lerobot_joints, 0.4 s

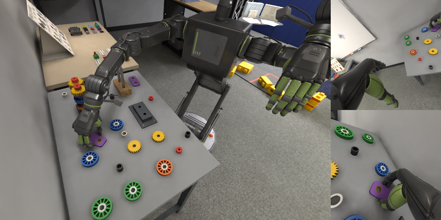R joints 85 17 -94 39 -97 46 -168, 726 -156 15, 1 0 -100, 97 24 1, 39, tips 15 14 124, 24 69 126, 7 69 126, -10 41 57, -21 40 52. L joints 117 71 -75 112 90 -97 40, 418 328 308, 0 0 -100, -100 0 0, 96, tips 15 12 123, 21 -106 124, 4 -106 125, -13 -107 122, -28 -104 102. Torso joints 338. Base. Camera 874 250 565, -60 -36 -71, -57 82 7
{"right_j1.pos": 84.8, "right_j2.pos": 16.7, "right_j3.pos": -93.7, "right_j4.pos": 39.3, "right_j5.pos": -96.7, "right_j6.pos": 45.9, "right_j7.pos": -167.6, "right_grip.pos": 41, "right_thumb_x.pos": 14.8, "right_thumb_y.pos": 14.4, "right_thumb_z.pos": 124.4, "right_index_x.pos": 24.1, "right_index_y.pos": 68.6, "right_index_z.pos": 125.6, "right_middle_x.pos": 6.7, "right_middle_y.pos": 68.9, "right_middle_z.pos": 125.5, "right_ring_x.pos": -9.6, "right_ring_y.pos": 41.3, "right_ring_z.pos": 56.6, "right_little_x.pos": -21.1, "right_little_y.pos": 40.0, "right_little_z.pos": 51.9, "left_j1.pos": 117.3, "left_j2.pos": 71.4, "left_j3.pos": -74.6, "left_j4.pos": 111.9, "left_j5.pos": 89.5, "left_j6.pos": -96.8, "left_j7.pos": 40.1, "left_grip.pos": 100, "left_thumb_x.pos": 15.1, "left_thumb_y.pos": 12.0, "left_thumb_z.pos": 123.1, "left_index_x.pos": 21.1, "left_index_y.pos": -105.6, "left_index_z.pos": 124.2, "left_middle_x.pos": 4.0, "left_middle_y.pos": -106.2, "left_middle_z.pos": 125.3, "left_ring_x.pos": -12.5, "left_ring_y.pos": -106.9, "left_ring_z.pos": 121.5, "left_little_x.pos": -28.1, "left_little_y.pos": -104.4, "left_little_z.pos": 102.2, "t1.pos": 338.1, "forward.pos": 0.0, "left.pos": 0.0, "turn_left.pos": 0.0}

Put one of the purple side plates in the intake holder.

{"right_j1.pos": 86.9, "right_j2.pos": 19.1, "right_j3.pos": -95.6, "right_j4.pos": 45.8, "right_j5.pos": -99.5, "right_j6.pos": 47.2, "right_j7.pos": -160.1, "right_grip.pos": 26, "right_thumb_x.pos": 15.0, "right_thumb_y.pos": 27.4, "right_thumb_z.pos": 122.6, "right_index_x.pos": 22.7, "right_index_y.pos": 62.8, "right_index_z.pos": 124.1, "right_middle_x.pos": 6.4, "right_middle_y.pos": 62.1, "right_middle_z.pos": 123.5, "right_ring_x.pos": -9.7, "right_ring_y.pos": 41.5, "right_ring_z.pos": 56.4, "right_little_x.pos": -20.1, "right_little_y.pos": 39.1, "right_little_z.pos": 53.8, "left_j1.pos": 117.3, "left_j2.pos": 71.5, "left_j3.pos": -74.6, "left_j4.pos": 112.0, "left_j5.pos": 89.6, "left_j6.pos": -96.8, "left_j7.pos": 40.1, "left_grip.pos": 100, "left_thumb_x.pos": 15.1, "left_thumb_y.pos": 12.0, "left_thumb_z.pos": 123.1, "left_index_x.pos": 21.1, "left_index_y.pos": -105.6, "left_index_z.pos": 124.2, "left_middle_x.pos": 4.0, "left_middle_y.pos": -106.2, "left_middle_z.pos": 125.3, "left_ring_x.pos": -12.5, "left_ring_y.pos": -106.9, "left_ring_z.pos": 121.5, "left_little_x.pos": -28.1, "left_little_y.pos": -104.4, "left_little_z.pos": 102.2, "t1.pos": 338.1, "forward.pos": 0.0, "left.pos": 0.0, "turn_left.pos": 0.0}
